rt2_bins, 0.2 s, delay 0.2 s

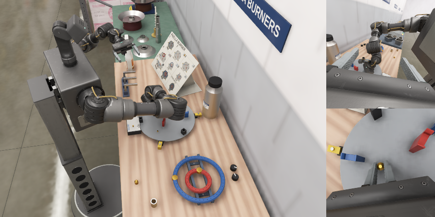R 488 -45 941, 46 21 -86, 42 -91 0, 18. L 386 124 1302, 0 -99 -16, -100 1 -7, 110. Base. Camera -54 -1071 2138, 34 62 -71, 87 -49 -1

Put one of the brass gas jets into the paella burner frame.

0 128 129 128 128 128 128 178 128 128 128 128 128 128 0 128 128 128
